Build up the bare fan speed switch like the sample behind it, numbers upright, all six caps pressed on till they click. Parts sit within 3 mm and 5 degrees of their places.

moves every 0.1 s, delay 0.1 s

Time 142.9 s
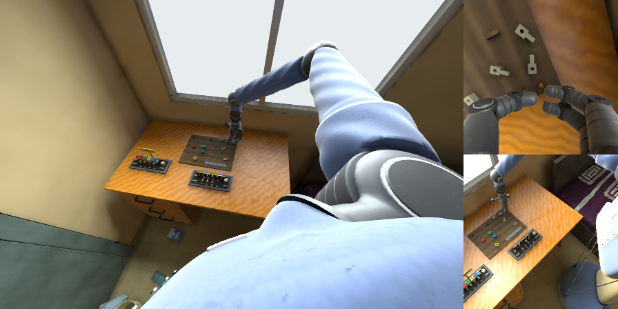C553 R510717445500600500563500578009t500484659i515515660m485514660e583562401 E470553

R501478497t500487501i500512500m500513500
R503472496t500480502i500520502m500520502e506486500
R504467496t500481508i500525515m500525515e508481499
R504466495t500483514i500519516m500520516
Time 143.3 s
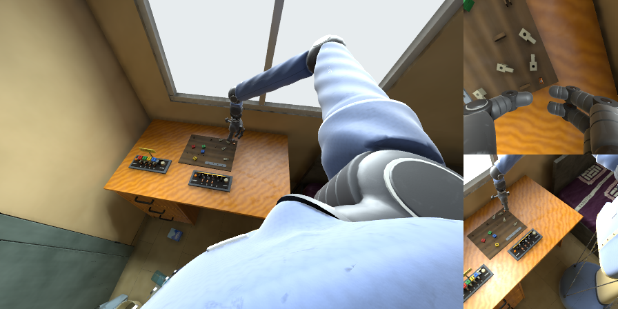C553 R511709444500600500563500578032t500472660i515526660m485526660e587557400 E470553

R504468495t500490512i500511511
R503473496t500495507
R501482497
R500490499
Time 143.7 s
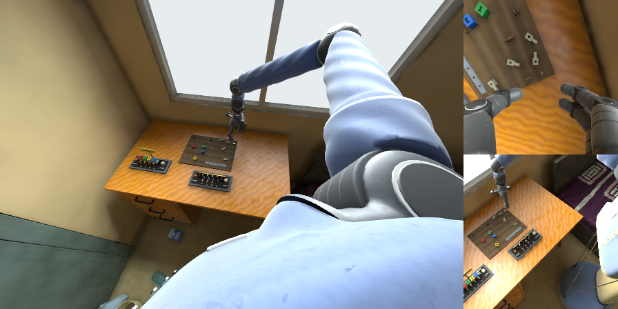C553 R512696443499600500563500578069t500455675i515546676m485546676e593549399 E470553

R500495499t500499499
Rt500499500
R500498498
hold
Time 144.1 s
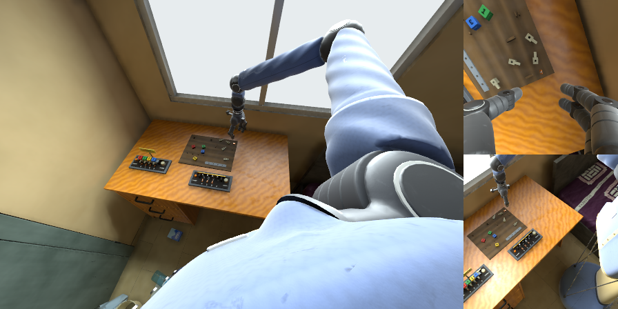C553 R513694443500600500563500578070t500453675i515546676m485546676e593548398 E470553

hold
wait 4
R502498496
R506498493
R514498487
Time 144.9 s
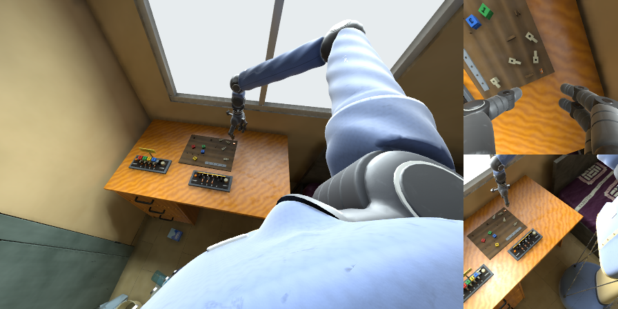C553 R514694442500600500563500578070t500453675i515546676m485546676e594548398 E470553

R521498482
R525498479
R523498479
R516499485
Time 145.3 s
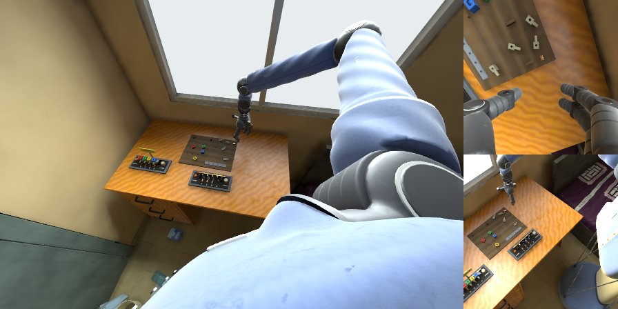C553 R523694435500600500563500578070t500453675i515546676m485546676e603548395 E470553

R508499492
R502499496
hold
hold
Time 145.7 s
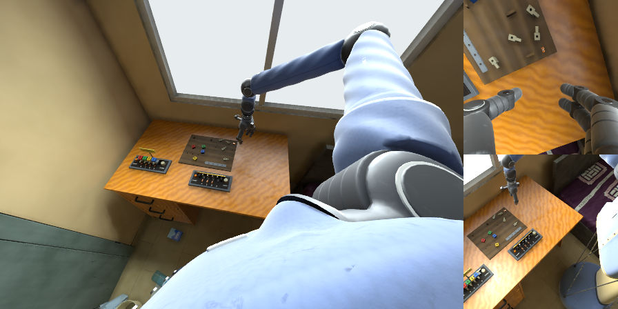C553 R526694432500600500563500578070t500453675i515546676m485546676e609548393 E470553

hold
hold
hold
hold
hold
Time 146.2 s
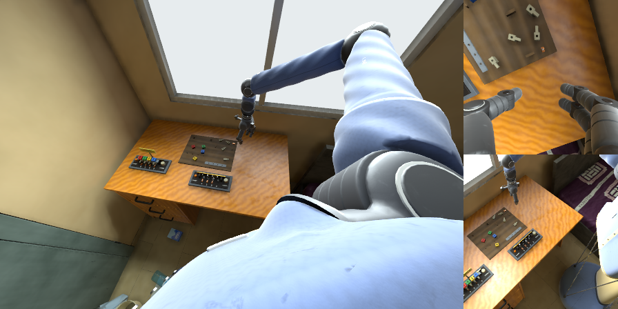C553 R526694432500600500563500578070t500453675i515546676m485546676e609548393 E470553

R498503500
R496510502t500503495i500495494m500495494
R489518507t500508490i500488484m500487484
R482524514500500500500t500511485i500489485m500488485e470513513
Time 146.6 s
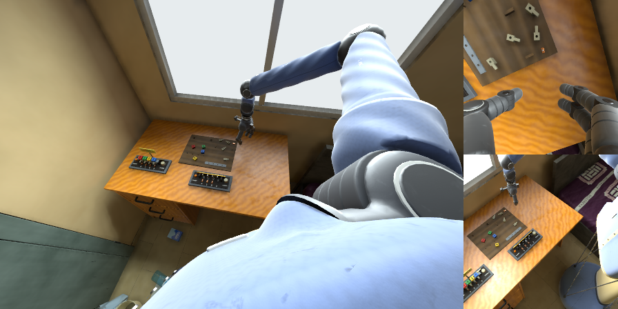C553 R525698433500600500563500578063t500456672i515542673m485542673e607550394 E470553

R476528519t500510489i500490491m500490491
R473529521t500506493i500490497m500491497
R477528519t500503497i500488499m500487499
R481523515501500500500t500503500i500487500m500488500
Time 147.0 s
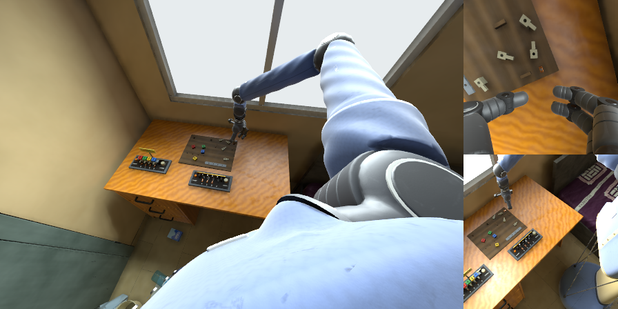C553 R515711441500600499563501578037t500468659i515527660m485527660e592556399 E470553

R488514509t500506501i500490500m500490500
R494506504t500510501i500495500m500495500
R498501501t500512500i500497500m500497500
Rt500499499
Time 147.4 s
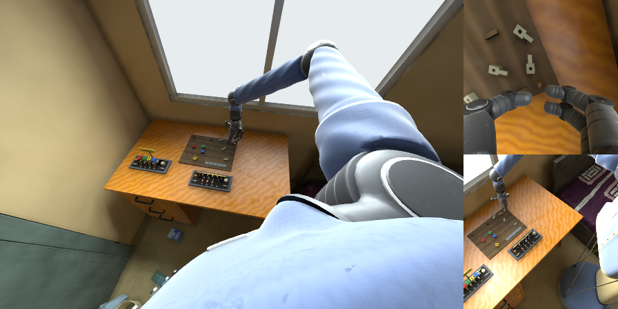C553 R510717446500600499563500578018t500476659i515516660m485516660e583562401 E470553

Rt500499498i500497499m500497499
Rt500504500i500499500m500499500
Rt500506500
Rt500506500m500501500
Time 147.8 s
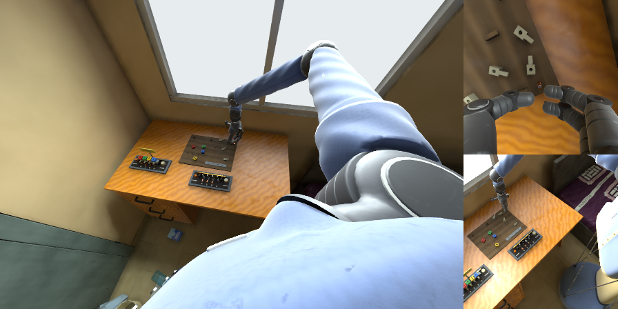C553 R510717446500600500563500578012t500480658i515514660m485514660e582562401 E470553

Rt500501499i500499499m500499499
Rt500501500i500501500m500501500
hold
Rt500501501
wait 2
R499502499500499500500
R499507498500498500500
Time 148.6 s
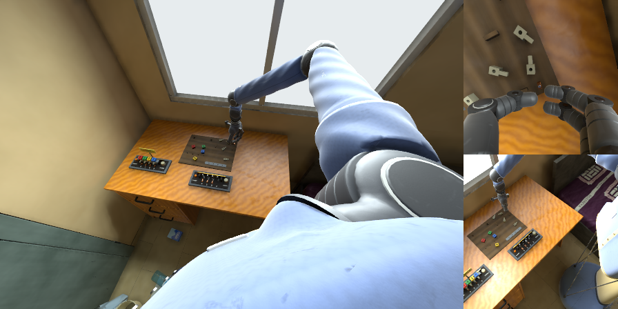C553 R510717446500600500563500578009t500483659i515515660m485515660e582562401 E470553

R499510498500498500500
R499511499500498500500
R499510499
R500509498
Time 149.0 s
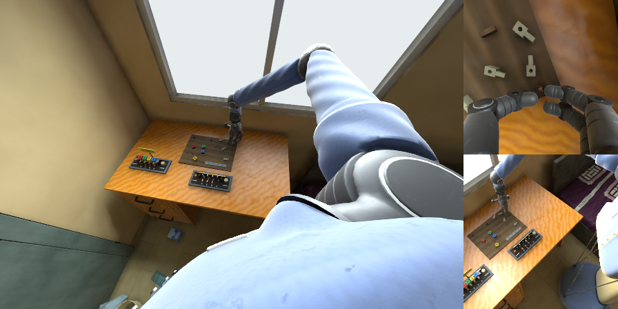C553 R510722446500600499560501580009t500483659i515515660m485515660e580565401 E470553

R500505498501500500500
R500502499
hold
hold
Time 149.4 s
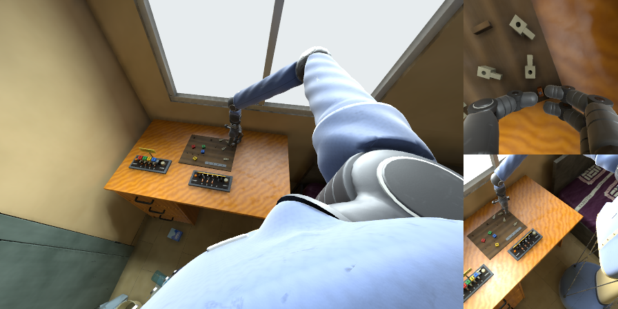C553 R510725445500600500560500580009t500483659i515515660m485515660e579567401 E470553

Rt500504500i500496500m500496500
Rt500505500i500495500m500495500
Rt500505500i500495500m500495500
Rt500504500i500495500m500495500
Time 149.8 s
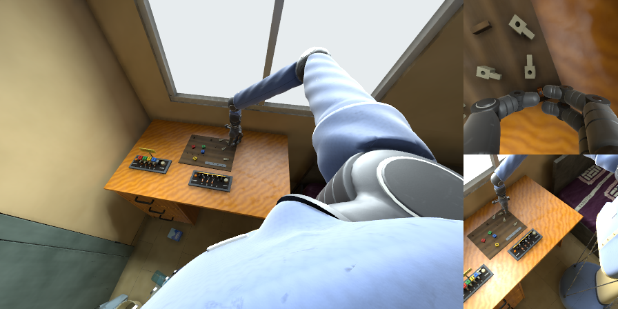C553 R510725446500600500560500580002t500487659i515512660m485512660e579567401 E470553

Rt500500499i500499499m500501500
Rt500501498i500498498m500500499
hold
Rt500503499i500497499m500498500
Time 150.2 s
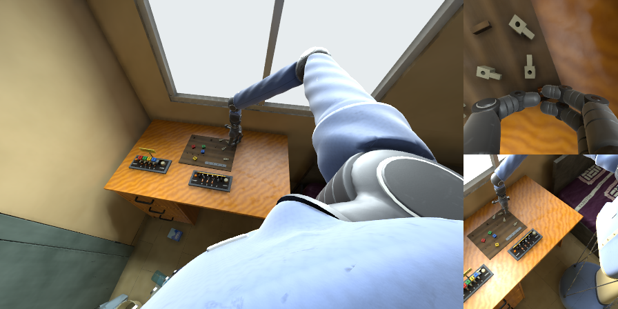C553 R510725446500600500560500580000t500488659i515511660m485510659e579567401 E470553

hold
Rm500499500
R500495498
R500492498i500496498
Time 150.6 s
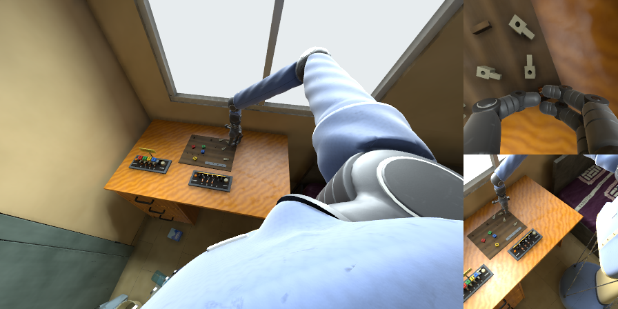C553 R510725445500600500560500580000t500488659i515511661m485509659e579567401 E470553

R498487496500501500500
R497484491500504500500
R493483480501509501500
R489484468502514501500
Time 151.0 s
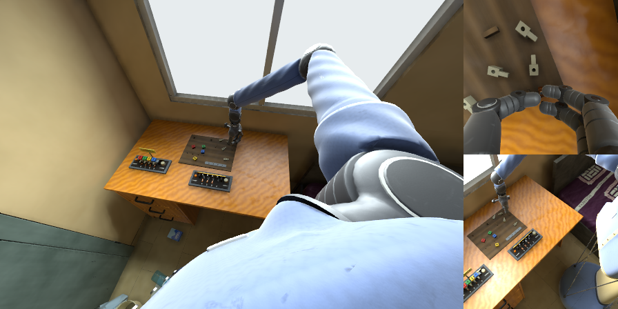C553 R509720443500600500564500577000t500488659i515511661m485508659e582564401 E470553

R486484457502519501500e513497497
R483483450502523502500e512500497
R482484446502524502500e511502497
R482485445502525502500e507504498
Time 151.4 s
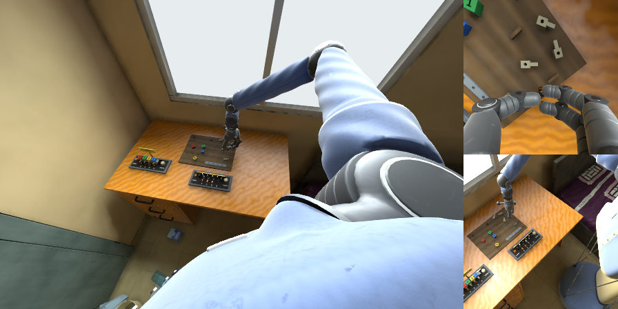C553 R502713424498600505584499554000t500488659i515511661m485508659e588562400 E470553

R481486446502525503500e503505499
R481487446502525503500
R481488446502525503500
R482490445502525504500
